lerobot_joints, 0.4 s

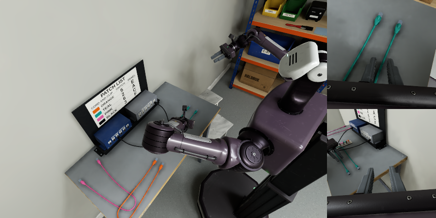R joints 52 70 -36 76 -69 41 -142, 583 -344 234, 41 82 -39, 89 -45 0, 30. L joints -66 141 32 118 -2 -6 -86, 468 53 34, 32 -59 -74, -88 -48 0, 22. Torso joints 729. Base. Camera 42 587 965, 50 -41 -76, -69 -72 -6
{"right_j1.pos": 52.4, "right_j2.pos": 69.6, "right_j3.pos": -35.7, "right_j4.pos": 75.5, "right_j5.pos": -68.6, "right_j6.pos": 41.4, "right_j7.pos": -141.8, "right_grip.pos": 28, "left_j1.pos": -66.2, "left_j2.pos": 141.1, "left_j3.pos": 31.8, "left_j4.pos": 118.4, "left_j5.pos": -2.1, "left_j6.pos": -6.4, "left_j7.pos": -85.6, "left_grip.pos": 20, "t1.pos": 729.4, "forward.pos": 0.0, "left.pos": 0.0, "turn_left.pos": 0.0}

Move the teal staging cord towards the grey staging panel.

{"right_j1.pos": 52.5, "right_j2.pos": 69.7, "right_j3.pos": -35.7, "right_j4.pos": 75.6, "right_j5.pos": -68.6, "right_j6.pos": 41.4, "right_j7.pos": -141.8, "right_grip.pos": 28, "left_j1.pos": -66.0, "left_j2.pos": 146.3, "left_j3.pos": 26.9, "left_j4.pos": 116.7, "left_j5.pos": 3.9, "left_j6.pos": -7.1, "left_j7.pos": -83.6, "left_grip.pos": 0, "t1.pos": 728.5, "forward.pos": -0.1, "left.pos": 0.0, "turn_left.pos": 0.0}
